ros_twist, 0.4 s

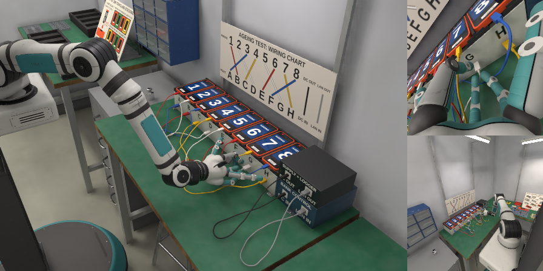R 642 -459 59, 96 2 -29, -30 6 -95, 21, tips 0 -19 146, 113 -36 129, 11 16 147, -10 15 148, -112 -37 129. Base. Camera 34 -1236 861, 43 71 -57, 85 -52 -1

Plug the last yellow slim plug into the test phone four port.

twist: {linear: {x: -0.015, y: 0.000, z: 0.002}, angular: {x: 0.00, y: 0.00, z: 0.00}}
gripper: {position: 0.022}
thumb: {thumb_x: 0.000, thumb_y: 0.000, thumb_z: 0.000}
index: {index_x: 0.000, index_y: 0.000, index_z: 0.000}
middle: {middle_x: 0.000, middle_y: 0.000, middle_z: 0.000}
ring: {ring_x: 0.000, ring_y: 0.000, ring_z: 0.000}
little: {little_x: 0.000, little_y: 0.000, little_z: 0.000}
cmd_vel: {linear: {x: -0.001, y: 0.000}, angular: {z: -0.002}}
